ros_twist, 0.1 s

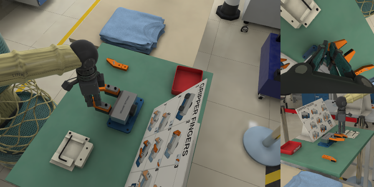R 739 -33 101, -1 -1 -100, -52 85 0, 8. Camera 1060 -401 787, -21 55 -81, 92 38 2

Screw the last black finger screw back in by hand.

twist: {linear: {x: -0.006, y: 0.026, z: 0.000}, angular: {x: -0.01, y: -0.10, z: -2.10}}
gripper: {position: 0.000}
